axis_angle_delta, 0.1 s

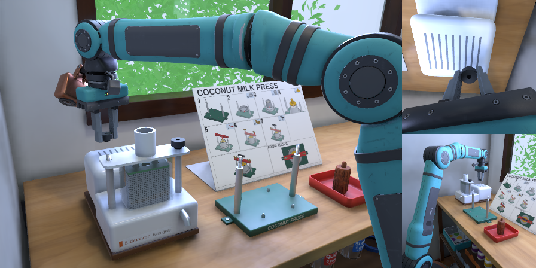R 717 384 1001, 0 0 -100, -29 96 0, 30. Camera -53 550 1265, 83 -46 -32, -48 -88 2

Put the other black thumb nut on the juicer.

position: -2.3 0.5 5.1; rotation: 0.00 0.00 1.00 24.3; gripper: 0.0
